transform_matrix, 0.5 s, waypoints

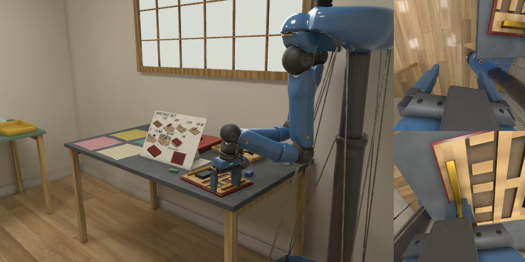R 351 121 33, 0 0 -100, 93 -38 0, 16. L 305 377 123, 14 -8 -99, -47 -88 1, 94. Base. Camera -161 1503 654, 45 -86 -25, -89 -46 -2
right matrix: 0.377 0.926 -0.001 0.351 0.926 -0.377 0.001 0.121 0.001 -0.002 -1.000 0.033; gripper: 0.016
left matrix: 0.872 -0.471 0.137 0.305 -0.464 -0.882 -0.080 0.377 0.158 0.006 -0.987 0.123; gripper: 0.094
base: 0.000 0.000 0.000

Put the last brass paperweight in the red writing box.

right matrix: 0.377 0.926 -0.002 0.351 0.926 -0.377 0.000 0.121 0.000 -0.002 -1.000 0.032; gripper: 0.028
left matrix: 0.872 -0.471 0.137 0.305 -0.464 -0.882 -0.080 0.377 0.158 0.006 -0.987 0.124
